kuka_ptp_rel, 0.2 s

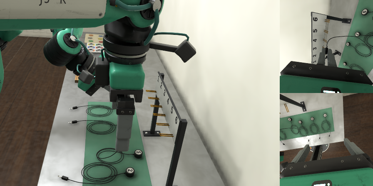R joints -18 137 35 106 135 -85 36, 490 -307 386, 0 0 -100, 0 -100 0, 110. L joints 129 8 -109 120 69 -81 22, 527 -38 289, 79 4 -61, -62 6 -79, 8. Torso joints 624. Camera 446 -682 657, 17 86 -49, 99 -13 11

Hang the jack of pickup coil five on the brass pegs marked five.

L: PTP_REL {A1 2.14, A2 -1.24, A3 -1.01, A4 -2.61, A5 -1.07, A6 1.60, A7 -12.72}
L: GRIP(0.0)
